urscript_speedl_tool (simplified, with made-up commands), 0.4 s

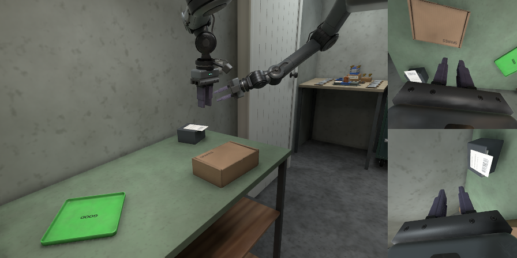R 106 237 1182, -92 36 18, 33 93 -18, 30. L 28 195 854, -6 100 5, -73 -1 -68, 24. Base. Camera 483, -2 32 95, 100 6 0

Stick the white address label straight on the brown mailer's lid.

right: speedl(in_tool([0.009, 0.086, 0.033, 0.00, 0.00, 0.00]), a=5)
right: rq_move(174)
left: speedl(in_tool([0.007, 0.000, 0.091, 0.00, 0.00, 0.00]), a=5)
left: rq_move(191)
set_base([0.000, 0.000, 0.000])
